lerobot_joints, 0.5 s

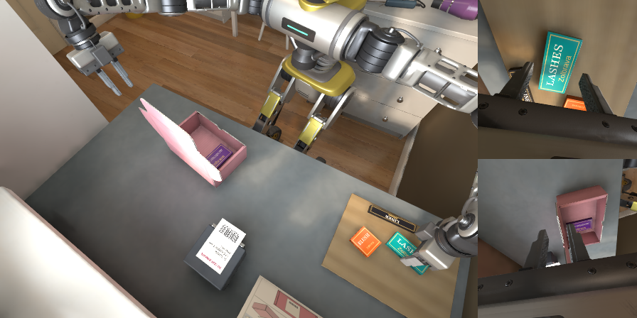R joints 104 19 -74 28 -84 111 -78, 586 -221 1021, -5 28 -96, -100 -6 4, 29. L joints 103 92 -108 82 -90 86 -106, 337 593 809, 0 0 -100, 100 -10 0, 70. Torso joints 290. Base. Camera 695 361 1459, -32 -38 -87, -70 71 -5
{"right_j1.pos": 104.3, "right_j2.pos": 18.9, "right_j3.pos": -74.2, "right_j4.pos": 28.0, "right_j5.pos": -84.2, "right_j6.pos": 111.1, "right_j7.pos": -78.0, "right_grip.pos": 27, "left_j1.pos": 103.3, "left_j2.pos": 92.2, "left_j3.pos": -107.6, "left_j4.pos": 81.5, "left_j5.pos": -90.0, "left_j6.pos": 85.6, "left_j7.pos": -106.2, "left_grip.pos": 64, "t1.pos": 290.4, "forward.pos": 0.0, "left.pos": 0.0, "turn_left.pos": 0.0}

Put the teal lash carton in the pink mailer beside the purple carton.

{"right_j1.pos": 104.2, "right_j2.pos": 18.9, "right_j3.pos": -74.2, "right_j4.pos": 28.0, "right_j5.pos": -84.2, "right_j6.pos": 111.1, "right_j7.pos": -78.0, "right_grip.pos": 27, "left_j1.pos": 100.1, "left_j2.pos": 91.6, "left_j3.pos": -109.8, "left_j4.pos": 81.2, "left_j5.pos": -88.8, "left_j6.pos": 80.3, "left_j7.pos": -106.1, "left_grip.pos": 64, "t1.pos": 290.5, "forward.pos": 0.0, "left.pos": 0.1, "turn_left.pos": 0.0}
